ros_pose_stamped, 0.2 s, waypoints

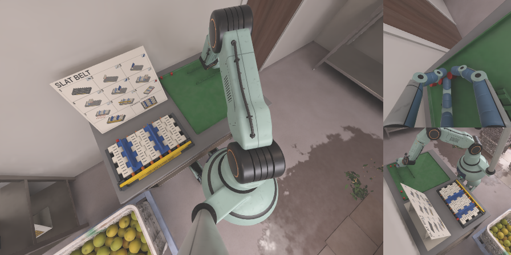R 556 -421 828, 31 -76 -57, -22 53 -82, 13, tips 0 -10 147, 15 8 146, -15 8 147. Base. Head -34 68. Camera 21 178 1481, 32 -21 -92, -55 -83 0
pose: {position: {x: 0.5559, y: -0.4211, z: 0.8276}, orientation: {x: -0.173, y: 0.870, z: -0.453, w: 0.089}}
gripper: {position: 0.0133}
thumb: {thumb_x: 0.0000, thumb_y: -0.0096, thumb_z: 0.1469}
index: {index_x: 0.0152, index_y: 0.0084, index_z: 0.1464}
middle: {middle_x: -0.0150, middle_y: 0.0082, middle_z: 0.1472}
base: {forward: 0.0000, left: 0.0000, turn_left: 0.000}
head: {pan: -0.588, tilt: 1.181}

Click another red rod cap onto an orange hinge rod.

pose: {position: {x: 0.5557, y: -0.4205, z: 0.8281}, orientation: {x: -0.176, y: 0.870, z: -0.451, w: 0.087}}
gripper: {position: 0.0095}
thumb: {thumb_x: 0.0000, thumb_y: -0.0061, thumb_z: 0.1468}
index: {index_x: 0.0147, index_y: 0.0084, index_z: 0.1459}
middle: {middle_x: -0.0131, middle_y: 0.0078, middle_z: 0.1460}
base: {forward: 0.0002, left: 0.0004, turn_left: 0.000}
head: {pan: -0.586, tilt: 1.180}
